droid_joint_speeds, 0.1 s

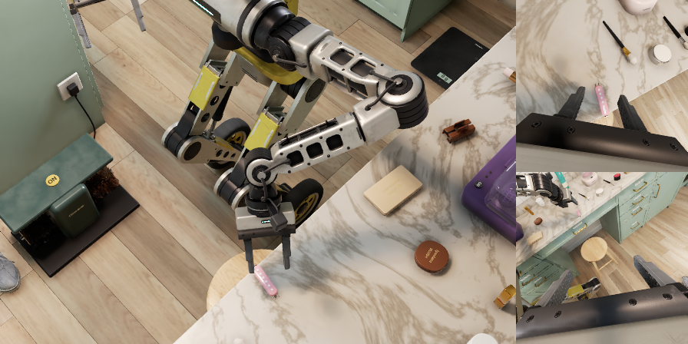R joints 74 42 -29 138 -81 88 31, 306 -62 252, 28 69 -67, 89 -44 -7, 110. L joints 2 107 -11 122 62 -71 -87, 396 489 79, 37 47 -80, 79 -61 0, 60. Torso joints 287. Camera 753 839 1266, -36 -37 -86, -71 70 -1

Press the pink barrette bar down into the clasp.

[0.00, 0.00, 0.00, 0.00, 0.00, 0.00, 0.00, 0.00, 0.39, 0.28, 0.08, 0.40, 0.44, -0.27, 0.11, 0.46, 0.000]
